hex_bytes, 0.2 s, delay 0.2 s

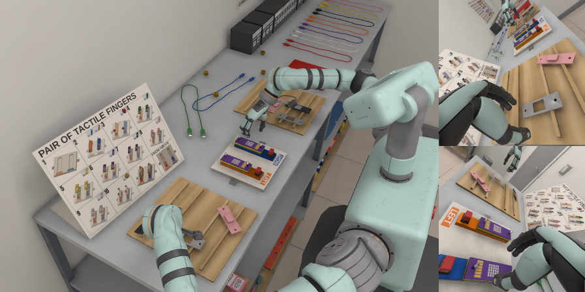R 131 895 1049, -1 100 0, -86 0 -50, 42, tips 13 12 105, 17 66 105, 3 67 106. L -104 897 633, 0 100 0, 1 0 -100, 42, tips 13 -12 105, 18 -67 106, 4 -67 106. Base. Camera 1847, 1 68 74, 100 -1 0

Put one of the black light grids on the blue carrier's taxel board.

7F27F780880080080079E8008008008008008008008008008017F08008008008007A68008008008008008008008008008A267A7FA
